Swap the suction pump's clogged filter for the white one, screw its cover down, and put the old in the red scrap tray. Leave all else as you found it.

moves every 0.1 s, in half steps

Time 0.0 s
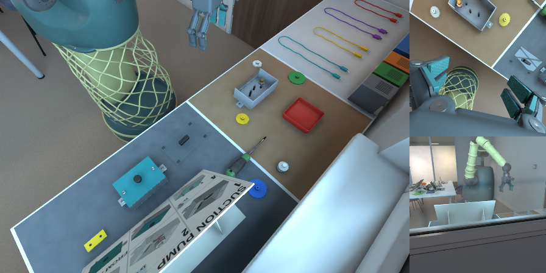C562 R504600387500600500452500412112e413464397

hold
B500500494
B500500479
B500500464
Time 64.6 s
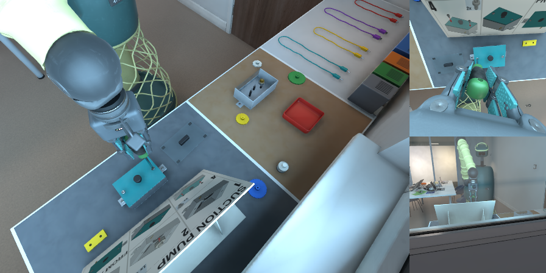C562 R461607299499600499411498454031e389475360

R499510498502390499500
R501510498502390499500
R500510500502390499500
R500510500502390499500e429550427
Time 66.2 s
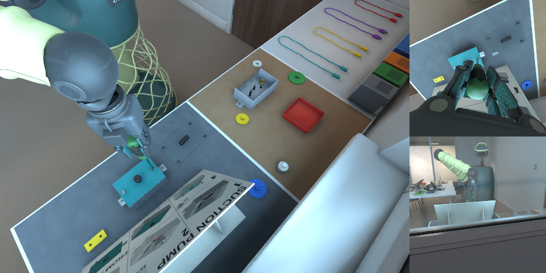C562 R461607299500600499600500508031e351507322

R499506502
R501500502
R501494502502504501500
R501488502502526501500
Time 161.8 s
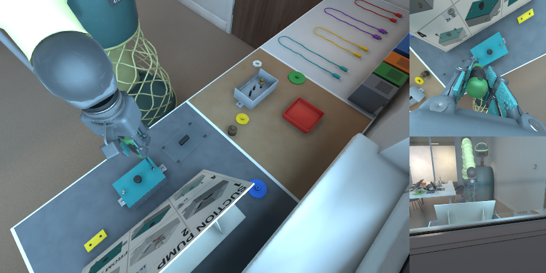C562 R461605299502600501402502518031e402472373

R499506502500606506500
R499506504501606504500
R499506504501606502500
R499506504501608502500
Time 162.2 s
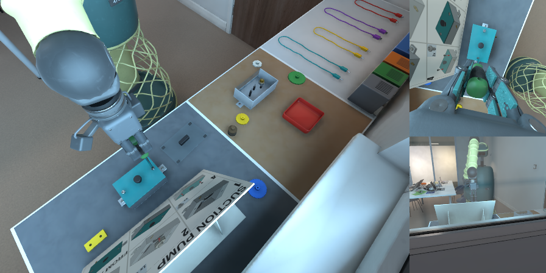C562 R461605299502600499445502584031e418474385

R499506504503608505500
R499506504503606505500
R501508504501598502500
R501508504501562502500
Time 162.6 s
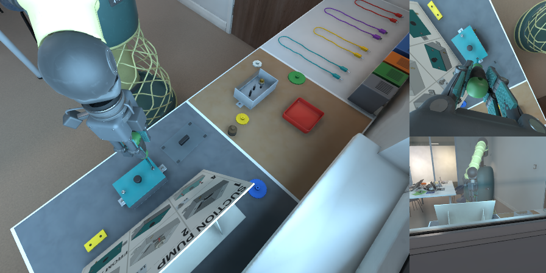C562 R461605299501600499521500598031e435481397

hold
hold
hold
R498500501
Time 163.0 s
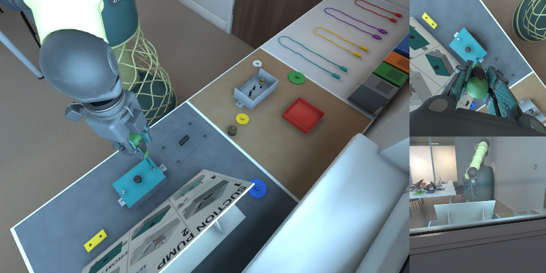C562 R461605299501600499531501595031e437483398

R499492502502494501500
R499488502502472501500
R499488504501444502500
R498492501500416500500
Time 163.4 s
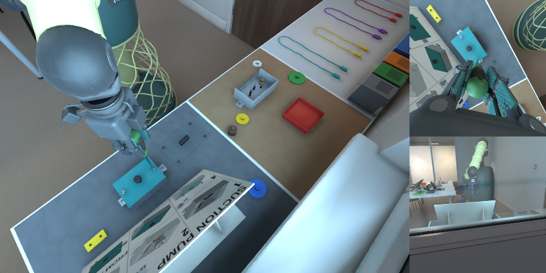C562 R461603300500600500510500600031e433480397

R500496500500396500500
R498496501500386500500e413466441
R499496502501384498500
R500498500502384499500
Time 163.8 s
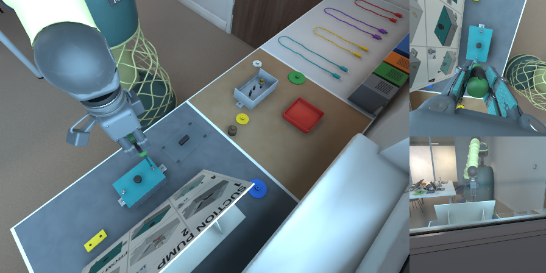C562 R461603300500600500433500575031e416473385

R498498499502384501500
R498498499500386500500
R500498500500386500500
R500498500500386500500
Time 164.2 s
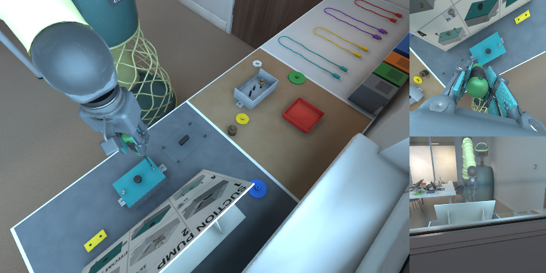C562 R460603299500600500400500497031e399472371

R501498498500384500500e415514427
R501498498501384498500
R499498498501386498500
R500498500500386500500
